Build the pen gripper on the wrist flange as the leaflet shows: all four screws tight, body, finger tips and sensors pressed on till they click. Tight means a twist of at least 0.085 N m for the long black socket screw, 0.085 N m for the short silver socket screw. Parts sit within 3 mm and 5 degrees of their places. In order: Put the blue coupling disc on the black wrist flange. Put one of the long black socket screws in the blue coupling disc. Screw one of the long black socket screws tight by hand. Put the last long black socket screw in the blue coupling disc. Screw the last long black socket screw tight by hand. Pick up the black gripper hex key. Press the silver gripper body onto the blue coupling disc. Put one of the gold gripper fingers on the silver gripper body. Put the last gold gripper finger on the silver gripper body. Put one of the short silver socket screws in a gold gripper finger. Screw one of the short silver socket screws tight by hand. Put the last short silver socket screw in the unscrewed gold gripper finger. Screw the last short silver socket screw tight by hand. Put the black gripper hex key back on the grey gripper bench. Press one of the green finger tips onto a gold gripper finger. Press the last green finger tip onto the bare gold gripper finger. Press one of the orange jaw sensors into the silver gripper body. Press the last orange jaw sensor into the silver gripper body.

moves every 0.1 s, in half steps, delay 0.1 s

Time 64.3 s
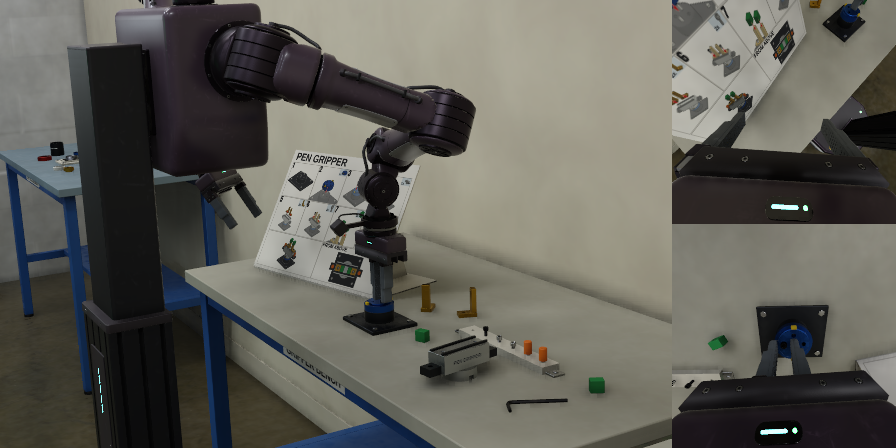C514 R512649711500600500447500585017e536557645 L442625793553582478463500407110e401493797

R500494498
R500486496
R507472491500490500509e509478495
R520456482500474500500e519448488
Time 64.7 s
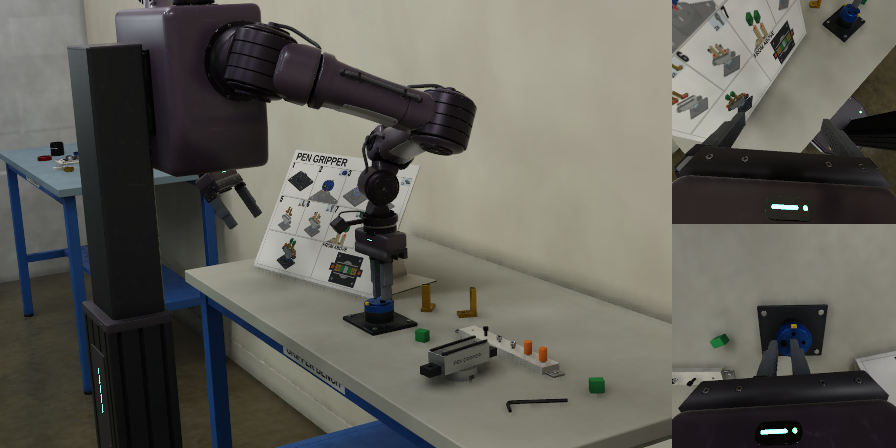C514 R513647710500600500446500584017e536556645 L441625793553582478463500407110e401493797

R537452472502460500500e523434476
R552462461500452500500
R561474452500448500500
R566482448500446500500
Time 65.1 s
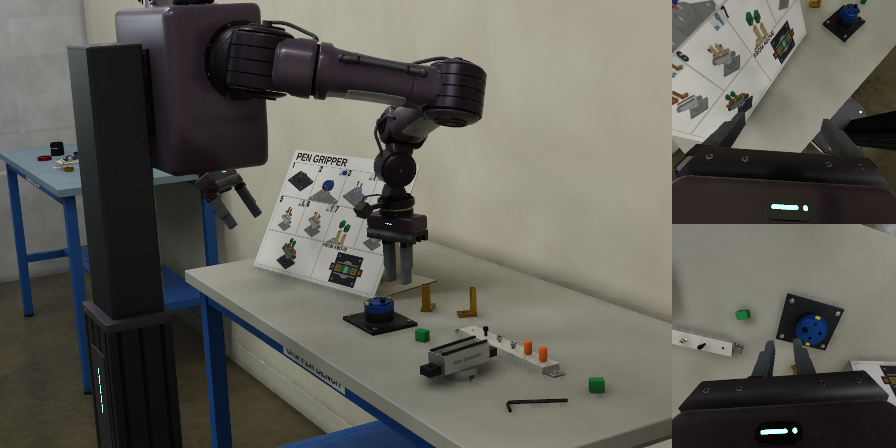C514 R522639704500600500423500563026e540545639 L441625793553582478463500407110e401493797

R570486449500446500500
R572490449500448500500
R570494449500450500500
R570496447500448500500e498474462
